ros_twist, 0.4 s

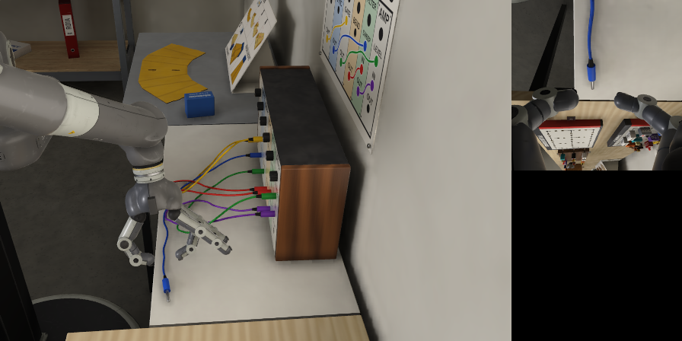R 415 -164 67, 15 -35 -92, 98 17 10, 43, tips 0 -34 158, 30 124 157, 0 32 160, -30 125 156. Camera 563 -949 835, 3 82 -57, 100 -2 3

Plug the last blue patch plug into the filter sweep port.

twist: {linear: {x: -0.003, y: 0.000, z: -0.028}, angular: {x: 0.00, y: 0.00, z: 0.06}}
gripper: {position: 0.032}
thumb: {thumb_x: 0.000, thumb_y: 0.015, thumb_z: 0.000}
index: {index_x: 0.000, index_y: 0.000, index_z: 0.000}
middle: {middle_x: 0.000, middle_y: -0.015, middle_z: 0.001}
ring: {ring_x: 0.000, ring_y: 0.000, ring_z: 0.000}
